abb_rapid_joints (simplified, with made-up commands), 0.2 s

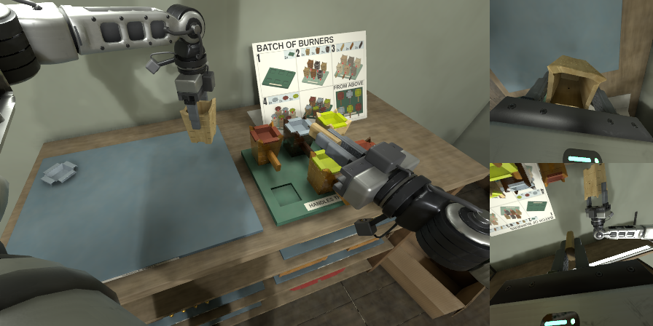R joints 58 42 -80 121 -22 -20 -94, 451 44 1094, 55 84 0, -84 55 0, 13. L joints 102 54 -108 77 -81 83 -50, 513 365 1012, 1 0 -100, 95 32 1, 71. Torso joints 463. Base. Head 26 45. Camera 113 36 1339, 63 32 -71, 45 -90 0
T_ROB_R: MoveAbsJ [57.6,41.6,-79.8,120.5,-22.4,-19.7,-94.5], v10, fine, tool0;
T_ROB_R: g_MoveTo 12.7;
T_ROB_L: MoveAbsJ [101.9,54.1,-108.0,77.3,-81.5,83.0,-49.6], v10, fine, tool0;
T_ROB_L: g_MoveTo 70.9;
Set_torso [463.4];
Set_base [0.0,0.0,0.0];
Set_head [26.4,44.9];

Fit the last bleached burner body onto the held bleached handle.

T_ROB_R: MoveAbsJ [57.9,41.7,-79.9,120.7,-22.1,-19.9,-94.5], v10, fine, tool0;
T_ROB_R: g_MoveTo 0.0;
T_ROB_L: MoveAbsJ [104.6,49.1,-106.0,81.3,-80.0,86.1,-56.1], v400, fine, tool0;
T_ROB_L: g_MoveTo 61.1;
Set_torso [462.0];
